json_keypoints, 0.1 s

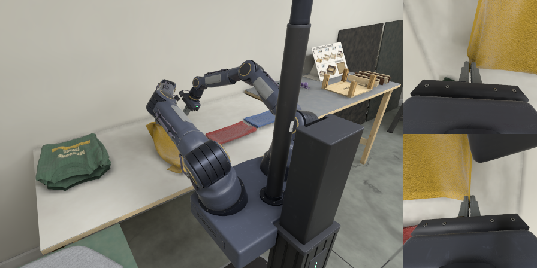R 735 -88 953, 33 32 -89, 94 1 35, 4. L 739 79 962, 33 21 -92, -94 -1 -34, 5. Base. Camera -436 527 1589, 74 -46 -50, -54 -84 -3
{"right": {"points": [695.5, -126.2, 1059.3, 723.7, -88.0, 948.5, 745.8, -87.7, 956.7]}, "left": {"points": [698.9, 54.5, 1072.1, 727.1, 79.1, 957.4, 750.3, 79.5, 965.8]}, "base": [0.0, 0.0, 0.000]}

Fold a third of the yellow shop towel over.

{"right": {"points": [704.2, -127.7, 1047.4, 734.3, -90.2, 936.7, 758.1, -89.9, 946.2]}, "left": {"points": [708.6, 55.7, 1058.9, 740.1, 80.7, 945.2, 762.2, 81.0, 953.8]}, "base": [0.0, -0.1, 0.000]}
